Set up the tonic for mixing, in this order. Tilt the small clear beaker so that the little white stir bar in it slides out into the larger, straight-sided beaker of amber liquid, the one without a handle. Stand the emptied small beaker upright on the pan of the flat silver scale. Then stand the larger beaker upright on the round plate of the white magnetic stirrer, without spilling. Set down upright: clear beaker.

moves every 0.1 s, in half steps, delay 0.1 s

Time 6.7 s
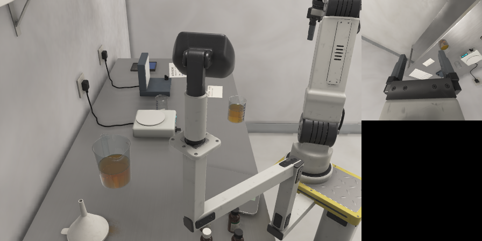C532 R620592537500600500427500432068

hold
R492504502502500499500
R481510505504500499500
R463518508506500500500
R447528512510498499500
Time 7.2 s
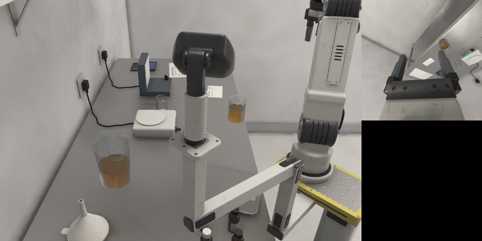C532 R616594538501600502427502432068

R428538518514496498500
R411546522516496500500
R399552526519494501500
R395556525521492502500
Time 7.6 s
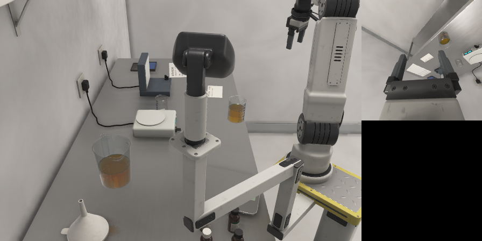C532 R601602542501599512429509430068

R393556525521490507500
R391554526519490509500
R391556526519488509500
R391558526518488512500
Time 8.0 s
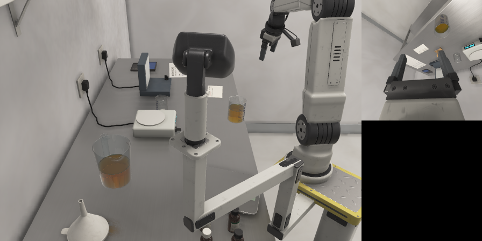C532 R578614547495596527433517427068

R393556525517486516500
R392556523515484517500
R392556523513482517500
R392556523512482520500
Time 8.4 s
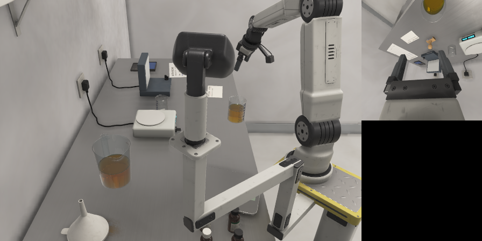C532 R555626552482591536439519423068

R392556523510480522500
R392556521508478523500
R394556521506478521500
R394558521504476522500
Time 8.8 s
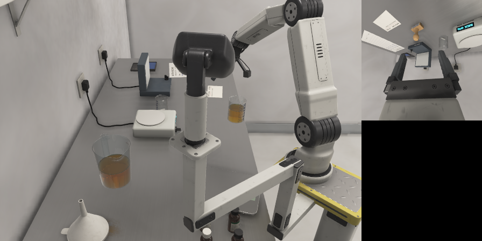C532 R530640557461584537450515415068

R395558518500474523500
R395560518498472523500
R397560518496470524500
R401562517496470522500
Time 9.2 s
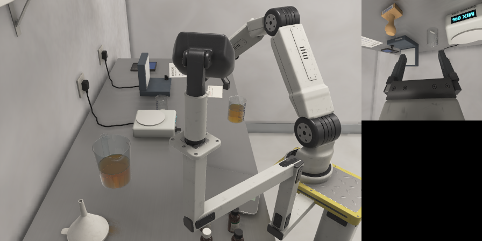C532 R510651560444578529463508407068

R412558514495472518500
R428554511495476512500
R450542507496484507500
R468530505499490504500
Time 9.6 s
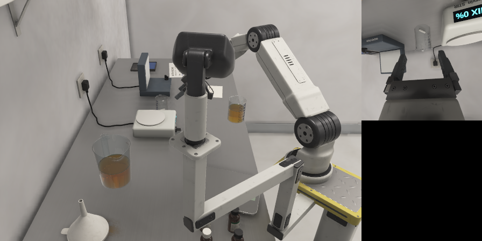C532 R493663562432572514480501402068

R485516504
R496506501
R500500500
hold
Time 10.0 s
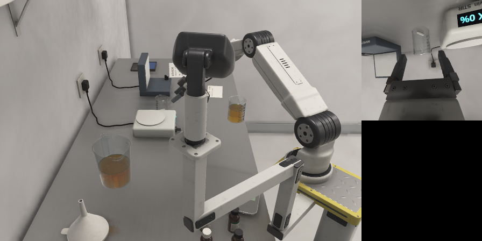C532 R490666562431571512483500401068

hold
R492504502
R479512506
R461524509
R447536512
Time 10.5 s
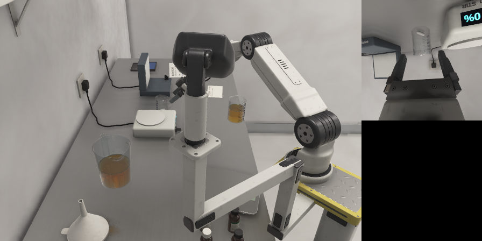C532 R487668563431571512483500401068

R441542512
R445542511
R458534507
R474524505
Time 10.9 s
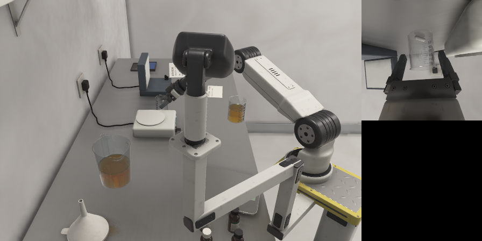C532 R475676566431571512483500401068

R488510501
R496504501
hold
R500500500500500500460
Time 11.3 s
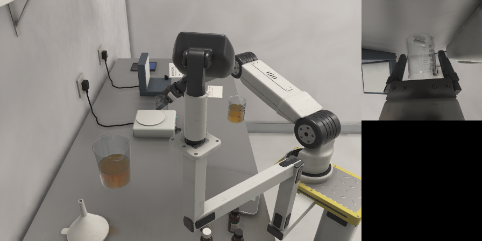C532 R473679566431571512483500401068

R500498500500500500460
R500498500500500500460
R500500500500500500490
R500500500500500500490
R500500500500500500490
hold
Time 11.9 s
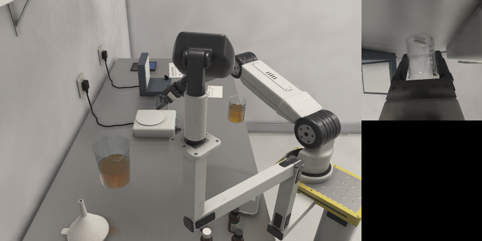C532 R473679566431571512483500401055

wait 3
R501490502
R501478502
R502460499
R504452499
R504456499
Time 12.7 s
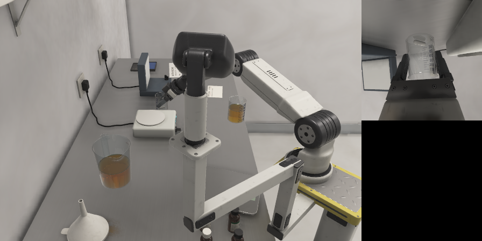C532 R473673566431571512483500401055

R504470499
R502486499
hold
R500500500
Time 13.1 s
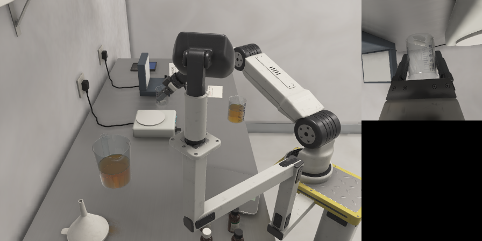C532 R474667566431571512483500401055

hold
hold
R504490499498502501500
R512480499495506504500
R524468498489512505500
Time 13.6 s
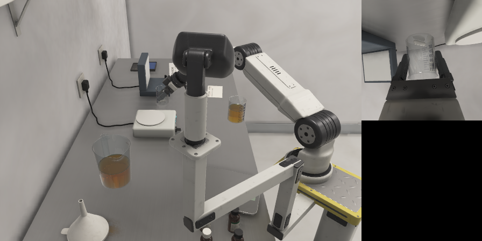C532 R474666566430571512482499402055

R536462494479518506500
R549460489467526507500
R562464483457530510500
R570468477453530511500
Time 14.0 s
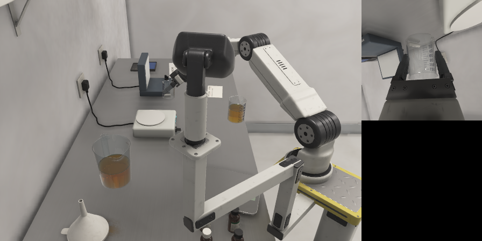C532 R483658564429569510468480407055

R579472472453526511500
R588476465455520510500
R595480461457514508500
R599486460457510508500
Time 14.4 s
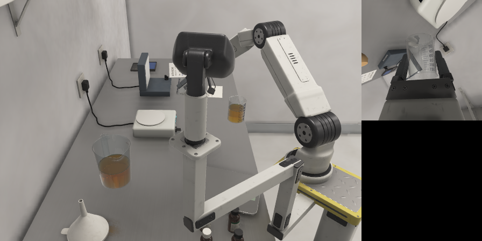C532 R501653558425566500455449426055

R600492458456508506500
R600496458457508503500
R598498457457506501500
R596502457454506500500
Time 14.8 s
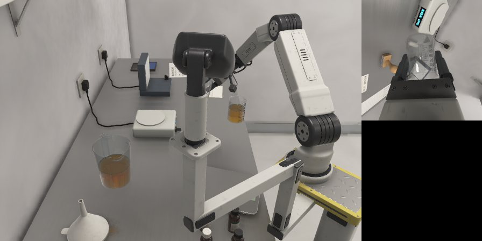C532 R522651549422561486453428449055

R591502461454506500500
R578504466458506499500
R561506473464504497500
R540504481474504497500
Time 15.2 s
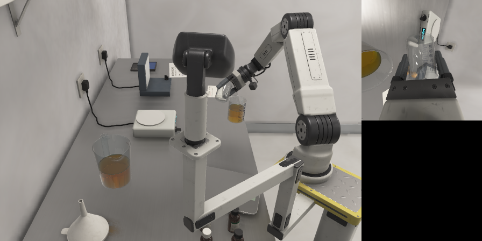C532 R540651541421554471451416477055

R524502489485502498500
hold
R502500499498500501500
R500500500
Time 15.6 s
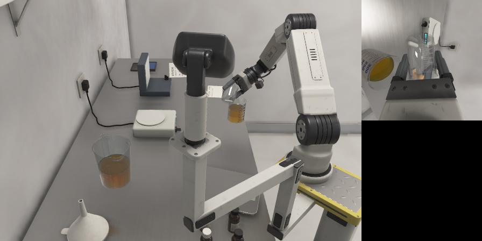C532 R544652539421552467450415486055

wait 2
R503494497498502499500
R509490495491506496500
R516494491480514495500
R522502488469518494500
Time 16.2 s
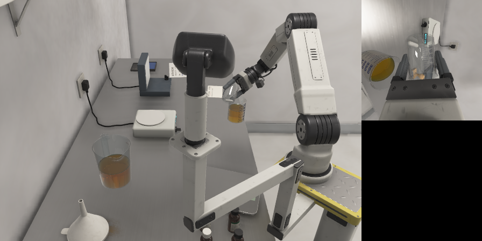C532 R546650539421552467448415492055

R522512488462518492500
R518516491461516492500
R512508499461512494500
R505498505464508497500
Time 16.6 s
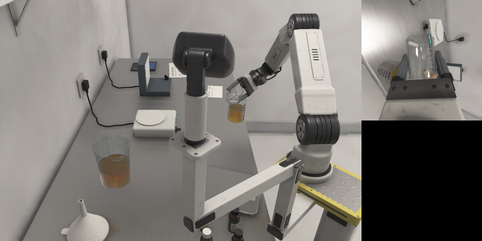C532 R549652537419547465444419517055

R500492506466506497500
R500492506466508497500
R500492506466508499500
R500492508467510501500
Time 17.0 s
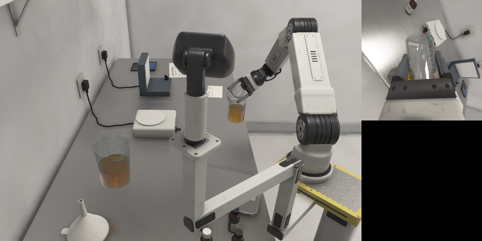C532 R550651538418540458444428541055

R500492508467510501500
R501494510469510502500
R502496508476506502500
R502496506484504502500
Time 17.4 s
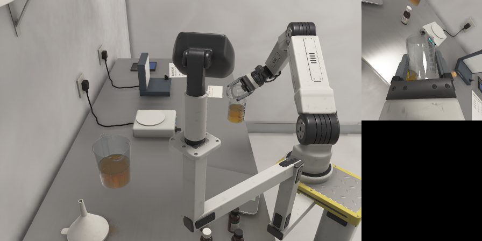C532 R550650540415528455448441562055

R501498502492502502500
R500500500496502501500
R500500500
hold
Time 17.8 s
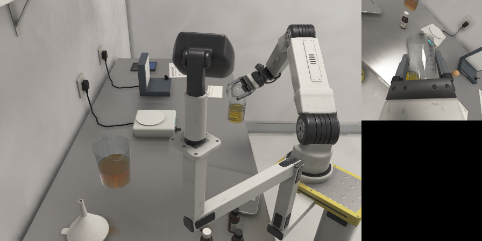C532 R550649540414524455450444566055

hold
R499498496509498502500
R498496492518494503500
R496496486528490505500
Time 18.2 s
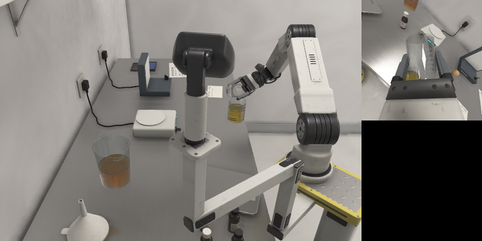C532 R550649540414525455450443565055

R495494481537486506500
R493492469549482512500
R490490457558476513500
R488490449562472514500
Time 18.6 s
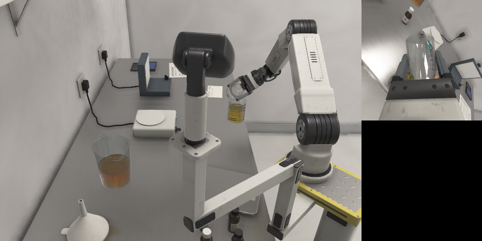C532 R549648536417532455449425543055

R487490444562470514500
R485492438558468515500
R484494434556466516500
R483496430554464516500
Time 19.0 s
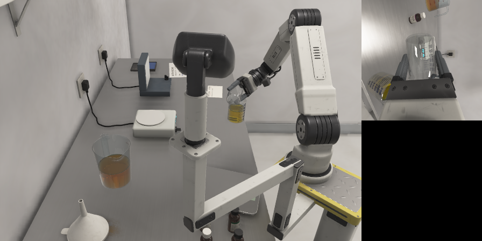C532 R546646522423544454455411489055

R482498426554462516500
R481498422550460517500
R482500420548460518500
R482502418546458516500
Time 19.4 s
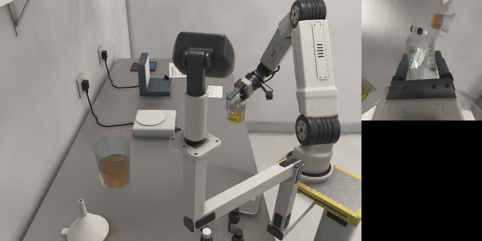C532 R542645506430553452475419446055

R481504416544456517500
R479506417540454518500
R479508417538454519500
R481510414536452519500
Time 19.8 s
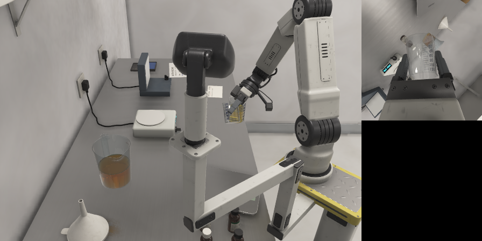C532 R539646490438559449503437423055

R480510412532450520500
R481514414531450521500
R481518414528448519500
R483522414526448520500
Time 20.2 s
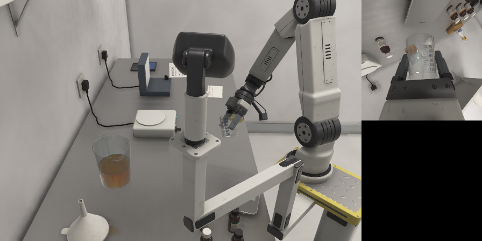C532 R534649472448564444540460417055

R483524415524446520500
R482530418522446521500
R482538418520446521500
R485552423516448520500
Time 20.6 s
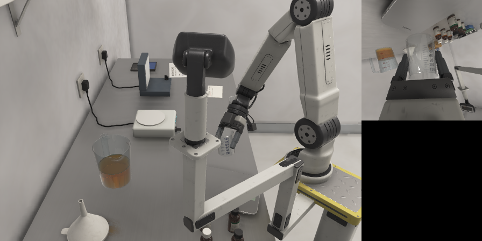C532 R531654454462568438574482435055

R487562431513452517500
R491566451509464512500
R494564471504478507500
R497550488501490504500
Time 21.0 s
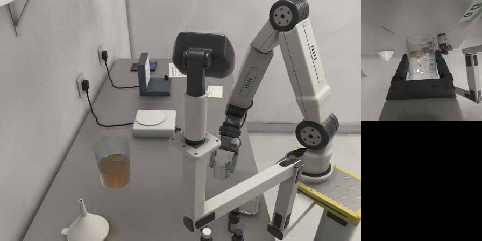C532 R528667440475571434593498462055

R499532496
R500514500
hold
R500500500500500500500
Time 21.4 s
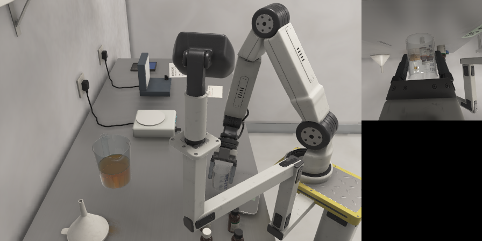C532 R528674438477570433594500467055

hold
hold
R500500500500500500513
hold
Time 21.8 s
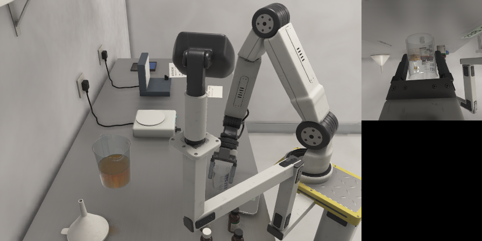C532 R528674438476571433594500467055

hold
hold
hold
hold
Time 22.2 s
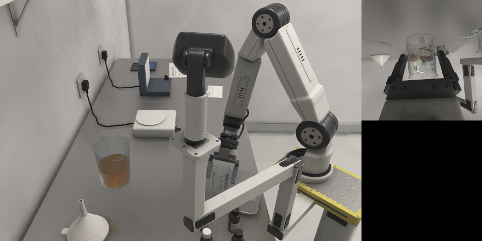C532 R528674438476571433594500467068

R500490500
R500476500
R500452500
R499432504
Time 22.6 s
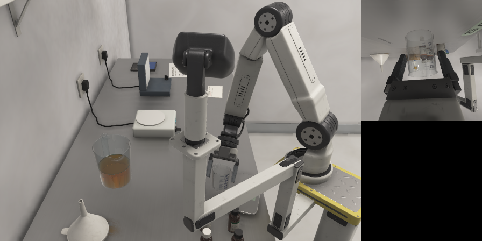C532 R528671438476571433594500467068

R497418519502508499500
R497416540504518499497
R502436568507530496500
R511464592509540493497
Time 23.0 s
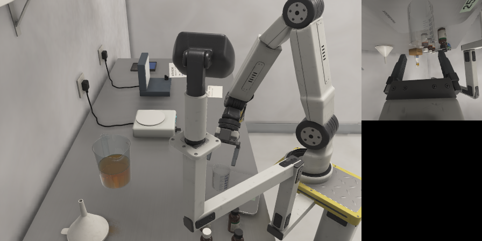C532 R527656442473572436592500461065

R520482604511544493500
R525490607511546493497
R530496608510544491500
R532500607509544489497
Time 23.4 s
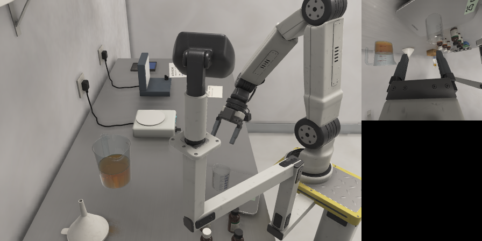C532 R531650463459577452576500435059

R532502603509548489500
R531504599508550490497
R532504595505554488500
R531504591505556488500
